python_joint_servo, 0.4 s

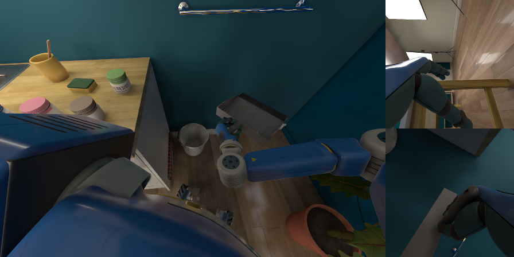R joints 76 29 -99 133 -10 -101 28, 463 25 878, 89 -34 -30, 36 93 0, 17, tips 16 31 124, 21 62 125, 5 63 125. L joints -52 24 -25 92 24 -100 145, -219 218 510, -54 -52 -66, 81 -53 -25, 96, tips 15 12 123, 21 -106 124, 4 -106 125. Torso joints 513. Base. Camera 114 32 1293, 51 27 -82, 47 -88 0
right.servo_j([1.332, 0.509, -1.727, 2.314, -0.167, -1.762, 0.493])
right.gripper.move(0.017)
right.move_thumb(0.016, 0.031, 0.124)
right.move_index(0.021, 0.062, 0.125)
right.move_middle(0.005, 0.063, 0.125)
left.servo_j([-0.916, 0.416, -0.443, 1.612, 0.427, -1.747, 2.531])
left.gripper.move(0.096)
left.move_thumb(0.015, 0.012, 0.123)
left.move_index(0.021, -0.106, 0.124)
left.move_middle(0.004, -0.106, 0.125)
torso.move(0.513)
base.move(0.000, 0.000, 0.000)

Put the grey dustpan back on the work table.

right.servo_j([1.331, 0.498, -1.728, 2.306, -0.173, -1.778, 0.490])
right.gripper.move(0.002)
right.move_thumb(0.017, 0.053, 0.116)
right.move_index(0.021, 0.050, 0.121)
right.move_middle(0.004, 0.057, 0.122)
left.servo_j([-0.915, 0.416, -0.442, 1.611, 0.427, -1.747, 2.530])
base.move(-0.070, 0.060, -0.243)
